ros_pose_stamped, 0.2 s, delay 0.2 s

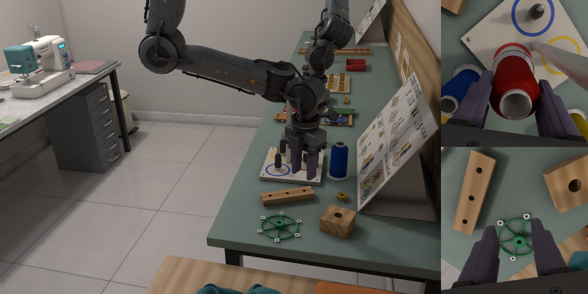R 269 -200 138, 0 0 -100, 84 -54 0, 38. L 256 40 155, -11 -10 -99, -67 74 0, 49. Base. Camera 347 -1099 688, -28 84 -47, 96 28 -7
right_pose: {position: {x: 0.2694, y: -0.2003, z: 0.1378}, orientation: {x: -0.877, y: -0.481, z: 0.001, w: 0.002}}
right_gripper: {position: 0.0375}
left_pose: {position: {x: 0.2560, y: 0.0400, z: 0.1548}, orientation: {x: 0.357, y: -0.931, z: 0.028, w: 0.068}}
left_gripper: {position: 0.0491}
base: {forward: 0.0000, left: 0.0000, turn_left: 0.000}

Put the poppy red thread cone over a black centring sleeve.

right_pose: {position: {x: 0.2694, y: -0.2004, z: 0.1379}, orientation: {x: -0.877, y: -0.481, z: 0.000, w: 0.002}}
left_pose: {position: {x: 0.2555, y: 0.0401, z: 0.1023}, orientation: {x: 0.357, y: -0.931, z: 0.028, w: 0.068}}
left_gripper: {position: 0.0431}
base: {forward: -0.0001, left: -0.0001, turn_left: 0.000}
